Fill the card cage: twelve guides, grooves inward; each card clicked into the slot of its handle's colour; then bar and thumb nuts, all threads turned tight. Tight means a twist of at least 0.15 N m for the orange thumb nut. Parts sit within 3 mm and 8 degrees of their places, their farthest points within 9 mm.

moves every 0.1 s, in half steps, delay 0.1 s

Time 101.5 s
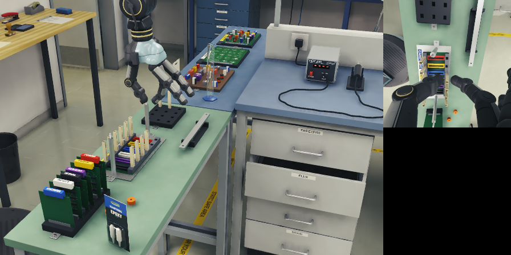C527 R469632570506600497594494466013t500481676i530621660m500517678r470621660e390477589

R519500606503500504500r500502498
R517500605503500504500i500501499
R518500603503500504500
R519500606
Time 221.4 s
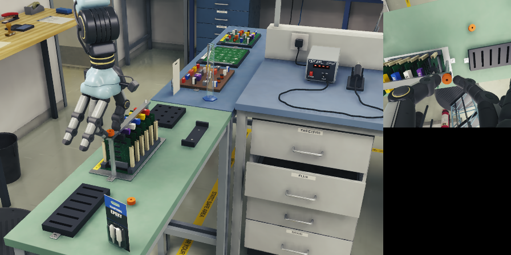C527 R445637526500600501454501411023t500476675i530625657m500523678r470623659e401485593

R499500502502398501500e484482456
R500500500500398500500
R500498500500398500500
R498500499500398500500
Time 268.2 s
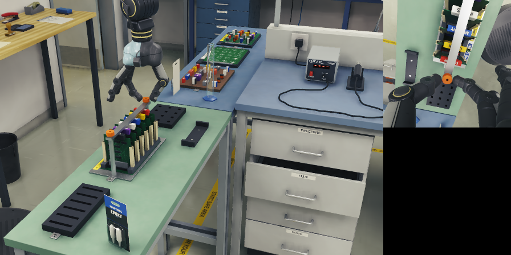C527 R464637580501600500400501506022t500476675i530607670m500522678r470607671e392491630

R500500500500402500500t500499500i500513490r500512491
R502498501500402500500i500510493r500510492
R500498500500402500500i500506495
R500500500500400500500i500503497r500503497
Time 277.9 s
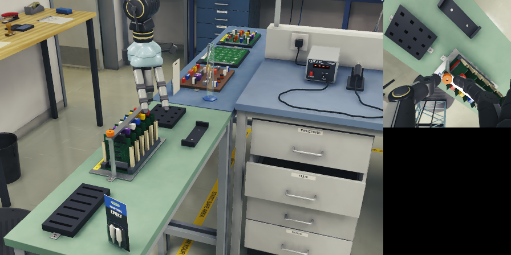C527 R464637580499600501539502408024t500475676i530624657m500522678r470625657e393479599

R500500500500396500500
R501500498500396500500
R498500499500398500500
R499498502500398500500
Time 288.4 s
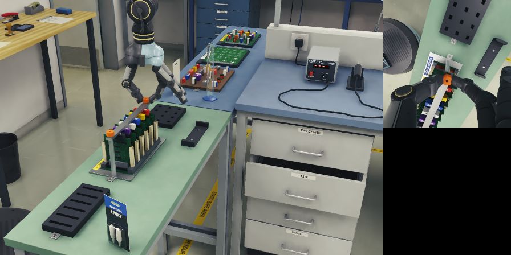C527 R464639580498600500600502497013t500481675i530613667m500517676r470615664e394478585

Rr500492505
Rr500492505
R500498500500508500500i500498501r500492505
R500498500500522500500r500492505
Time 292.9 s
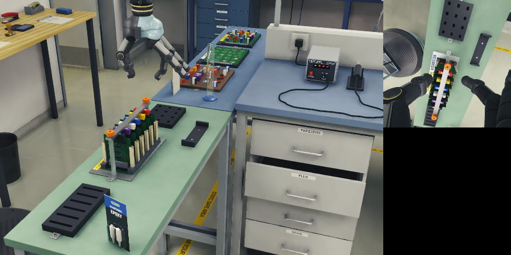C527 R464619580498600500599502485059t500458676i530622659m500540678r470625657e381470585

hold
hold
hold
hold
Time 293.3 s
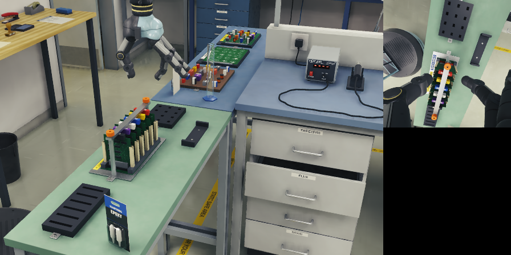C527 R464619580498600500599502485059t500458676i530622659m500540678r470625657e381470585

done
